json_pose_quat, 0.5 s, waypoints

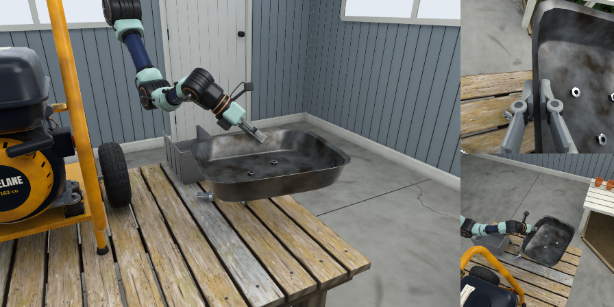R 594 249 209, 36 66 -66, 93 -16 34, 6. Base. Camera 1364 -207 563, -83 39 -41, 43 90 -1
{"arm": {"position": [0.594, 0.249, 0.209], "rotation": [0.123, -0.655, -0.635, -0.392], "gripper": 0.006}, "base": [0.000, 0.000, 0.000]}

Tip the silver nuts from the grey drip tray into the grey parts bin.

{"arm": {"position": [0.595, 0.249, 0.211], "rotation": [0.114, -0.651, -0.637, -0.397], "gripper": 0.000}, "base": [-0.131, -0.037, 0.000]}
